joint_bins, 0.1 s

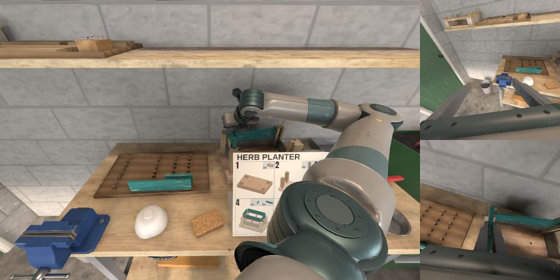R joints 91 100 -82 135 -121 84 73, 447 -598 1097, 48 -38 -79, -61 -79 0, 11. L joints 115 84 -35 140 120 -92 -136, 332 328 1397, 76 -34 -55, -42 -91 -2, 128. Torso joints 746. Base. Head -49 35. Camera 110 -67 1488, 54 -61 -57, -75 -66 0

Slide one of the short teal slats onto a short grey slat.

125 128 125 129 124 124 131 0 128 128 128 128 128 128 128 255 128 128 128 128 128 128
